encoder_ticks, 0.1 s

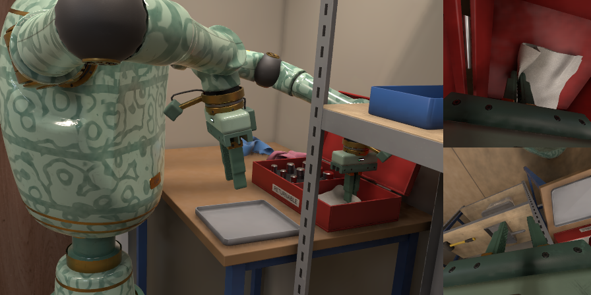R joints 112 50 -106 137 -121 88 -148, 358 -163 196, 18 10 -98, -50 87 0, 38. L joints 84 35 -98 64 -117 85 -48, 572 287 31, 0 0 -100, -79 -61 0, 4. Torso joints 371. Base. Camera 512 -934 449, -22 94 -25, 97 24 5
3328,2620,838,3611,676,3046,361,38,2998,2447,927,2774,716,3020,1507,4,371,0,0,2048

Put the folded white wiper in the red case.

3327,2620,838,3610,677,3045,361,38,2997,2440,928,2755,721,3020,1493,20,371,0,0,2048
